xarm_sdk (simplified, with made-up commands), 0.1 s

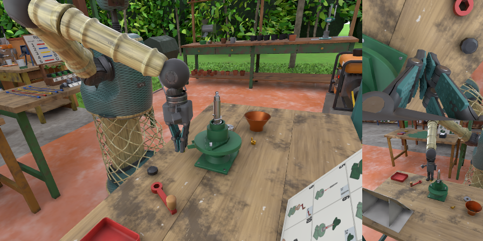R 797 -313 101, 1 0 -100, -92 -40 -1, 3. Base. Camera 1207 -730 453, -63 66 -41, 74 66 -8
arm.set_servo_cartesian([796.6, -312.7, 101.3, -179.6, -0.3, -66.5])
arm.set_gripper_position(25)
base.move(0.0, 0.0, 0.0)

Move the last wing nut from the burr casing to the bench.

arm.set_servo_cartesian([781.7, -323.1, 62.7, -179.6, -0.3, -48.5])
arm.set_gripper_position(0)
base.move(-0.1, 0.0, 0.0)
